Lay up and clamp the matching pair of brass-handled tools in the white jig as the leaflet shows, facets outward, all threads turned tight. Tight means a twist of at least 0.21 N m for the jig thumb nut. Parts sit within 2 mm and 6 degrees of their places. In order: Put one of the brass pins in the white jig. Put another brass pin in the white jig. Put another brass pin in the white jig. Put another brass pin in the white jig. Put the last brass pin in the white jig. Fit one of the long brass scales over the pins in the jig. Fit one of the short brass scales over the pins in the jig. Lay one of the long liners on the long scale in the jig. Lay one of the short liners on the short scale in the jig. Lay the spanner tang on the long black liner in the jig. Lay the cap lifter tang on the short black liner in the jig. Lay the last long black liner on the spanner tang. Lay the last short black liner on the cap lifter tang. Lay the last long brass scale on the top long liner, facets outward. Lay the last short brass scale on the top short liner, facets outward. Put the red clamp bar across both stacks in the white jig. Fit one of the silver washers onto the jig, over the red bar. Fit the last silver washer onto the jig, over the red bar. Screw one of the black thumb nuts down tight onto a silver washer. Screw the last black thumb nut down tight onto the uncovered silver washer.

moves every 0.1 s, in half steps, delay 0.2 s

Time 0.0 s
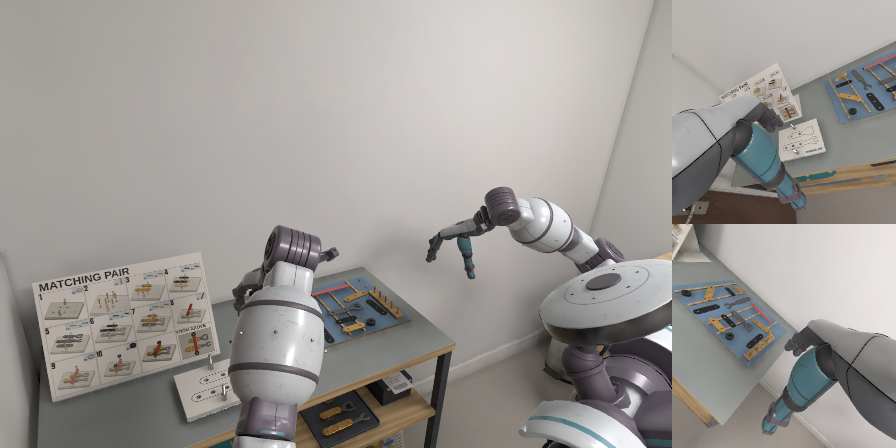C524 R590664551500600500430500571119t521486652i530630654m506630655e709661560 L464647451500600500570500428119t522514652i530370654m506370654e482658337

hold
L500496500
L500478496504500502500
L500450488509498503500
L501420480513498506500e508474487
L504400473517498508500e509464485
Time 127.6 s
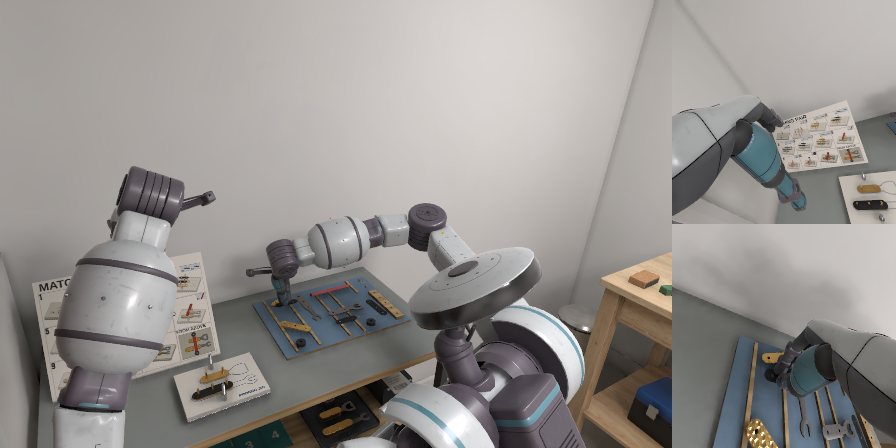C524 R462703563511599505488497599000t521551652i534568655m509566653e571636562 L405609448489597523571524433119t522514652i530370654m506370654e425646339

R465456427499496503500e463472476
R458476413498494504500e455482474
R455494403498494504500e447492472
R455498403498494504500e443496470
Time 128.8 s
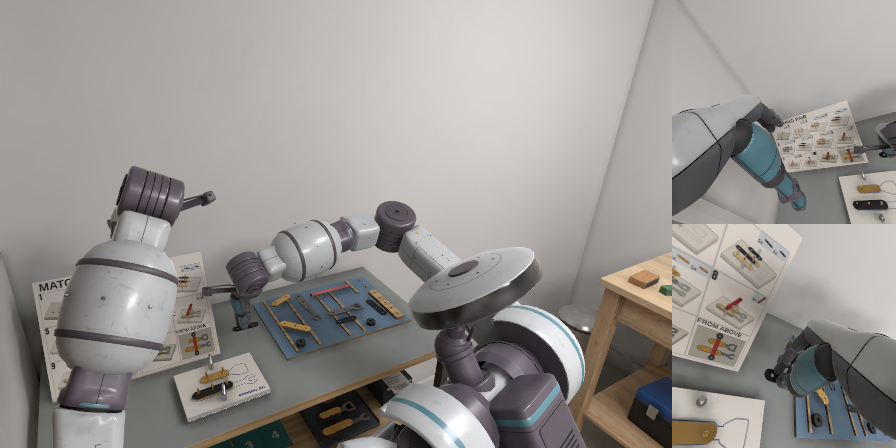C524 R436693508502600501477499597000t521551652i534568655m509566653e539630542 L405609448489597523571524433119t522514652i530370654m506370654e426646339

R456506402498494504500e446504449
R458512408498494504500e448506448
R467528426498496504500e457514459
R477540449
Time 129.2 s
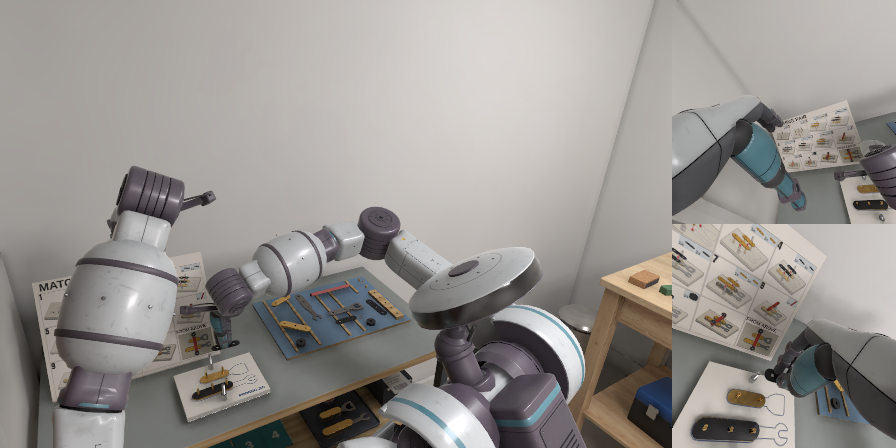C524 R427694488500600500473500596000t521551652i534568655m509566653e527631530 L405609448489597523571524433119t522514652i530370654m506370654e426646339

R488538474
R496528493
hold
R501504502
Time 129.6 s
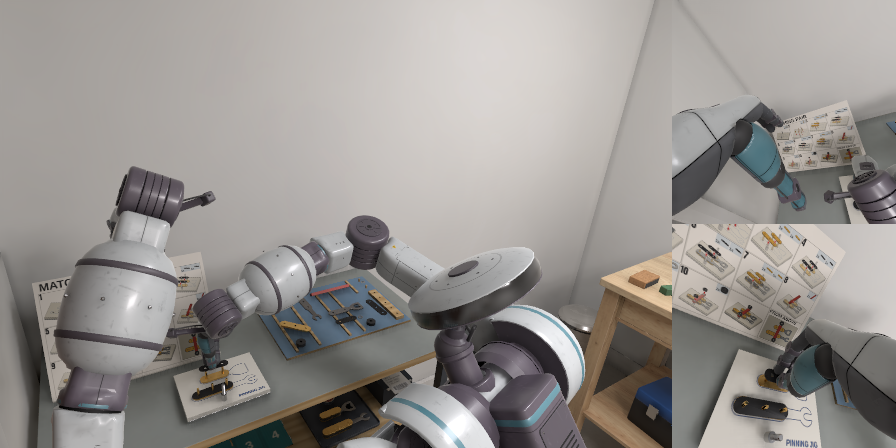C524 R424702480499600500472500596000t521551652i534568655m509566653e522635526 L405609448489597523571524433119t522514652i530370654m506370654e426646339

hold
hold
R500502500502500499500
R500506500503500498500
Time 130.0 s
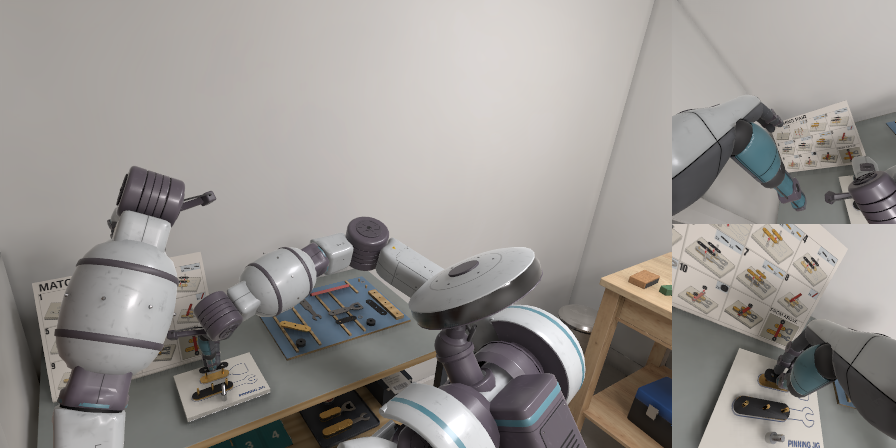C524 R424702481498600500472500596000t521551652i534568655m509566653e522635527 L405609448489597523571524433119t522514652i530370654m506370654e426646339

R500506500503500498500
R500506500
R498504501
R500506500e499518506
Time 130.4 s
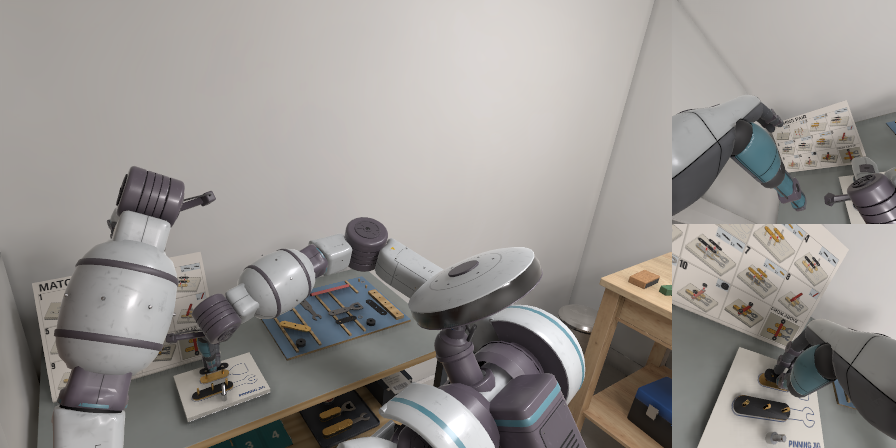C524 R424703481500600501472498596000t521551652i534568655m509566653e521636526 L405609448489597523571524433119t522514652i530370654m506370654e426646339

R500506500e499528510
R500506500e498528508
Re497516502
hold
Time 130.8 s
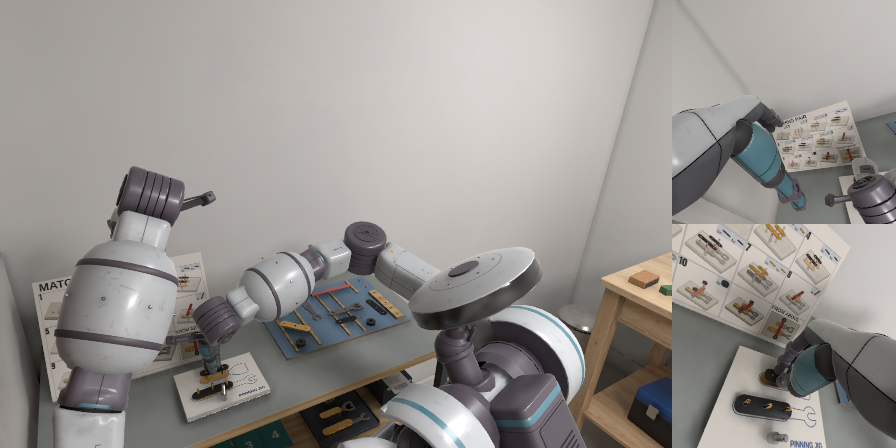C524 R424704481499600501472499596000t521551652i534568655m509566653e521640527 L405609448489597523571524433119t522514652i530370654m506370654e426646339

hold
R500500500
R501502502
R501510502500498500500
R500518500
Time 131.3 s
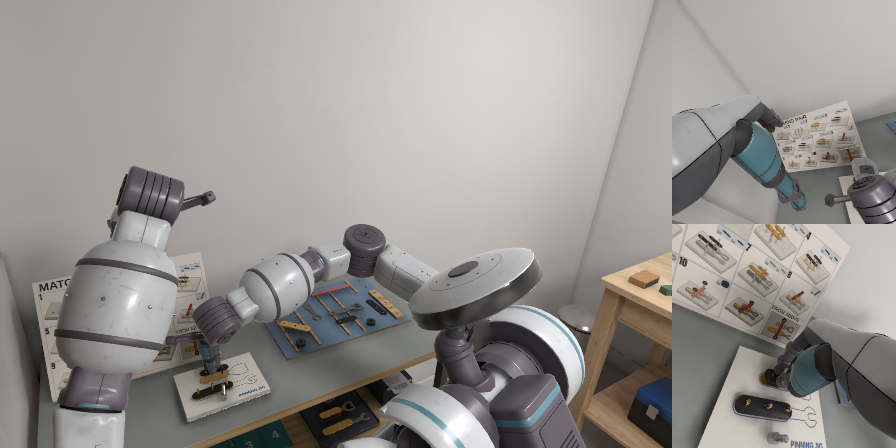C524 R424705481500600501472498596000t521551652i534568655m509566653e520641527 L405609448489597523571524433119t522514652i530370654m506370654e425646339

R498522501
R498520501
hold
hold
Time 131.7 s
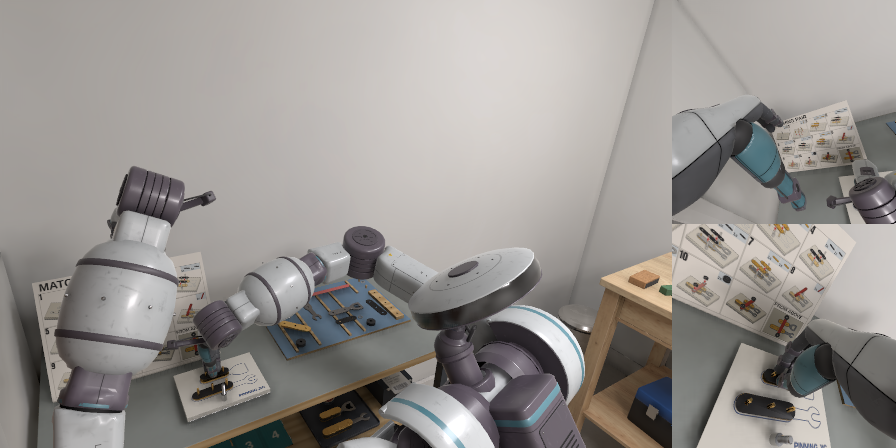C524 R424708481500600501471498596000t521551652i534568655m509566653e520643527 L405609448489597523571524433119t522514652i530370654m506370654e425646339

hold
hold
R500500500500498500500
hold
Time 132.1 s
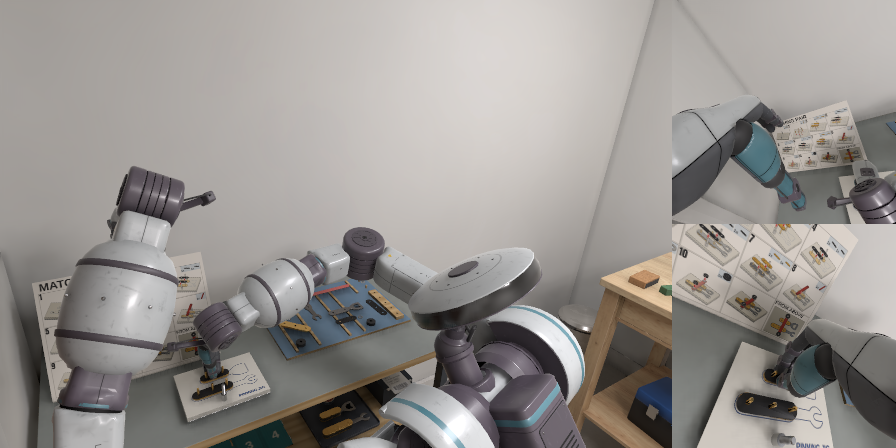C524 R424709481500600502471498596000t521551652i534568655m509566653e520644527 L405609448489597523571524433119t522514652i530370654m506370654e425646339

Rt501501500i500499499m500502501
R502500499t501495500i500503499m500506501
Rt500492501i500506500m500508501
Rt500492501
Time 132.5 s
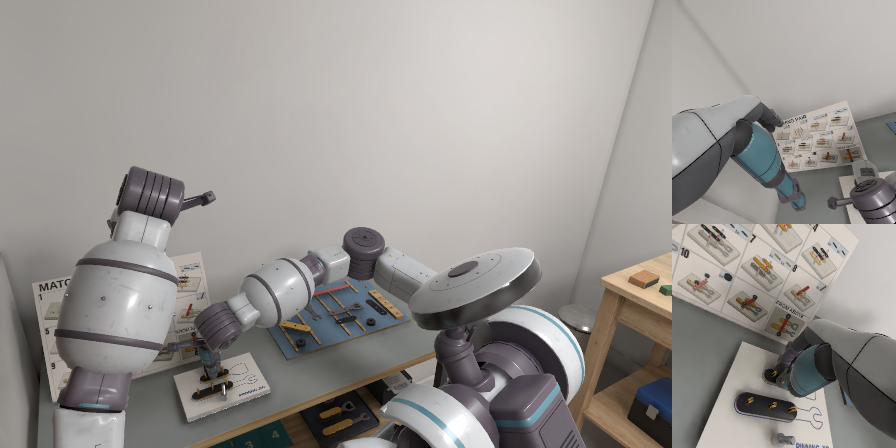C524 R424709481500600502471498596000t521550653i534568654m509568654e520644528 L405609448489597523571524433119t522514652i530370654m506370654e425646339

hold
Ri500502500
Ri500502500
R502502499
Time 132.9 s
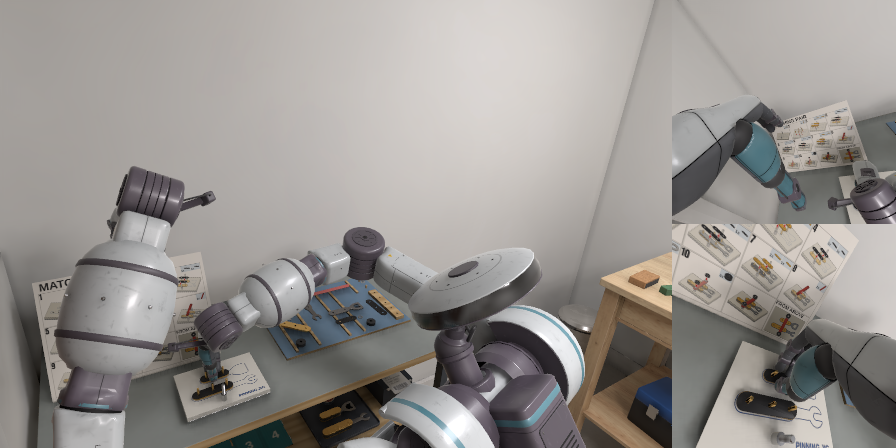C524 R424709481500600502470498596011t521542653i533573654m509574654e520644528 L405609448489597523571524433119t522514652i530370654m506370654e425646339

hold
R500498500i500502501
R500488500
R501474502
R501456502e505472497
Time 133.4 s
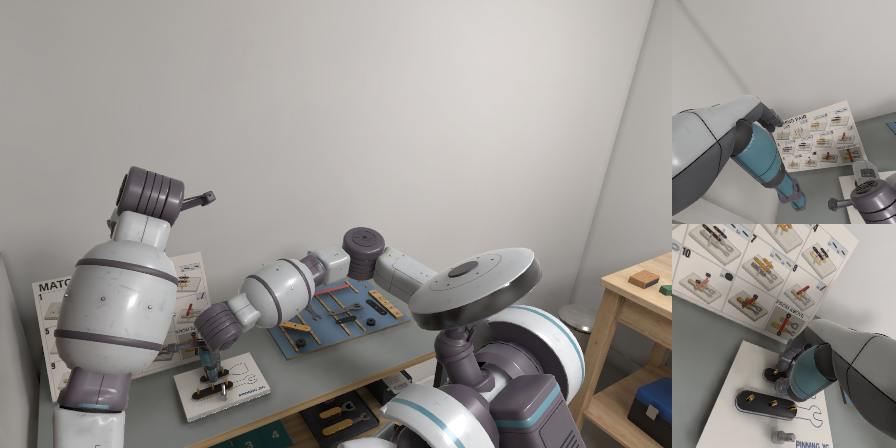C524 R424709480500600502470498595012t521542653i534575655m509574654e520643527 L405609448489597523571524433119t522514652i530370654m506370654e425646339

R500446500i500499500
R499450498i500499499
R499464498
R500480500
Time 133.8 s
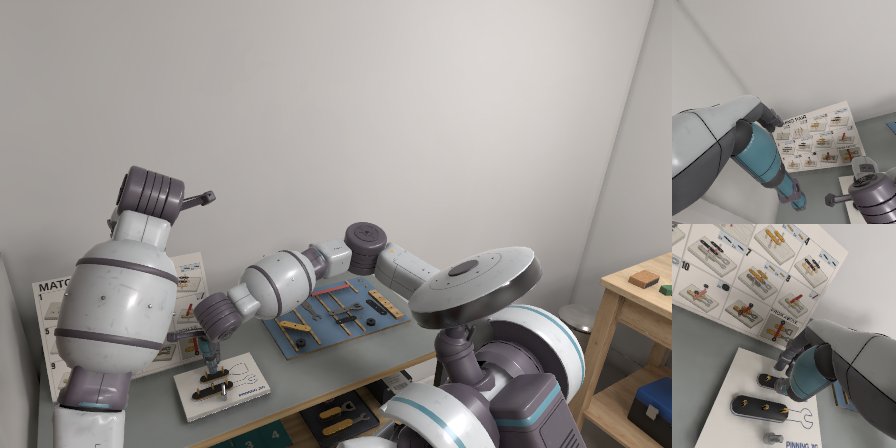C524 R424699481499600502471498596013t521542653i534575655m509574654e521638527 L405609448489597523571524433119t522514652i530370654m506370654e426646339

hold
hold
hold
hold
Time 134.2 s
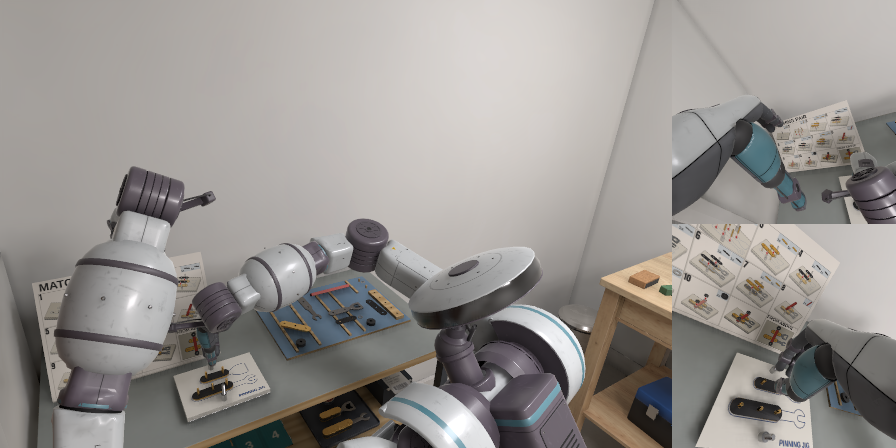C524 R424696480500600501471498596012t521542653i533574654m509574654e522637527 L405609448489597523571524433119t522514652i530370654m506370654e426646339

Rt500494501i500508502m500497497
Rt499478503i498526504m498484483
Rt500462502i493542502m499479461
Rt500454498i490542497m500488452
Rt501466495i492528494m501498461
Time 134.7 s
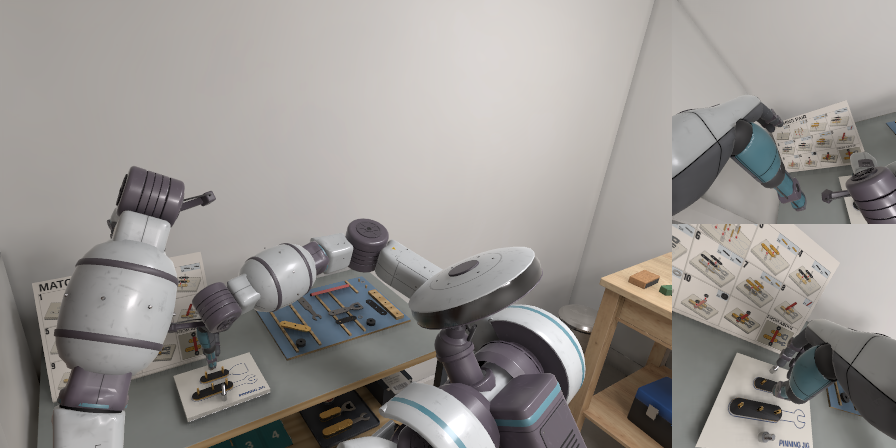C524 R424696480500600502471498596039t521520657i531602659m507557633e522637527 L405609448489597523571524433119t522514652i530370654m506370654e426646339

Ri494513496m501501480
hold
Rm500500498
Rm500500499
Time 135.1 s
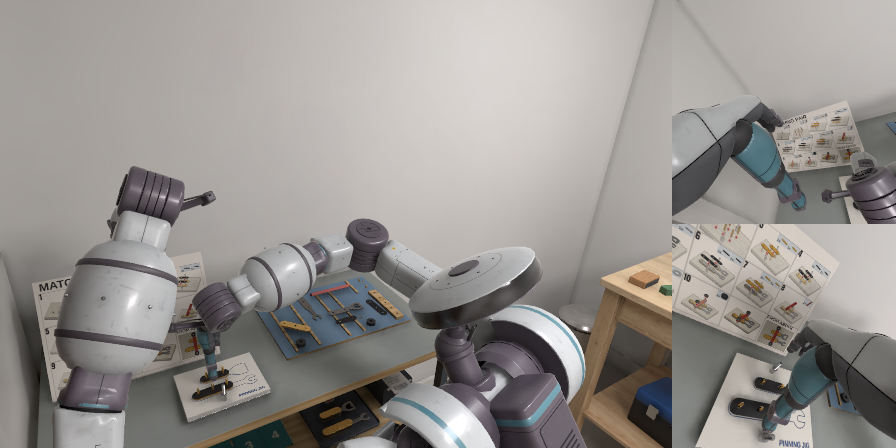C524 R424696480500600502471498596084t522487652i522630653m508554594e522637527 L405609448489597523571524433119t522514652i530370654m506370654e426646339

hold
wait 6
R502478503t500508502i500491502
R508458512t500512502i500488502
R522454534501488502500t500514501i500487501e539468532
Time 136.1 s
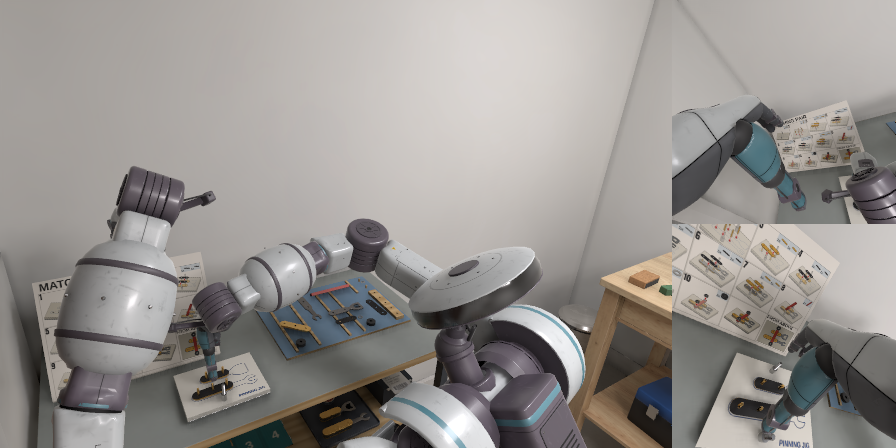C524 R424696480500600502470498596085t522487652i521629653m508554593e522636527 L405609448489597523571524433119t522514652i530370654m506370654e426646339

R537466555500476500500t499512500i500489500
R549478569500468500500t499510500i500490500
R551490572500464500500t500510500i500490499
R548498571500462500500t500509497i500490493e594508580
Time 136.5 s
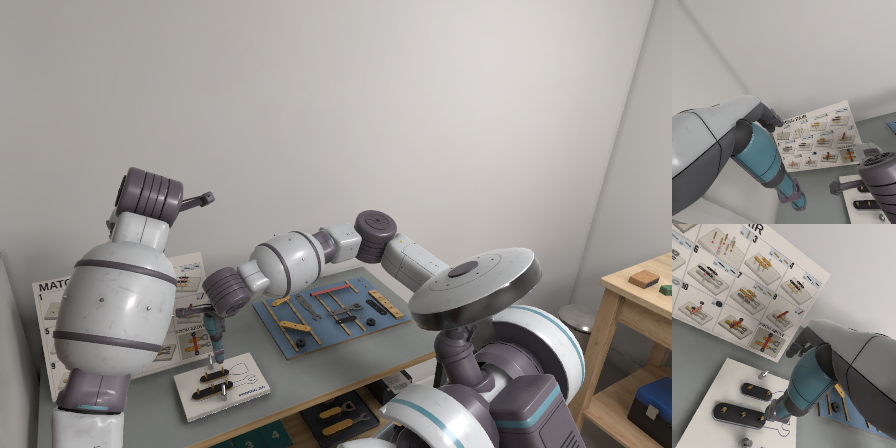C524 R429687488499600502460498592060t521503653i521612655m508554593e534632538 L405609448489597523571524433119t522514652i530370654m506370654e426646339

R547500570499460498500t501510490i501490488e598510575
R549500569499462498500t502510484i503491484e600518571
R550500570498462501500t502508484i503491488e600522564
R549500573498462501500t501507489i502491493e605526561
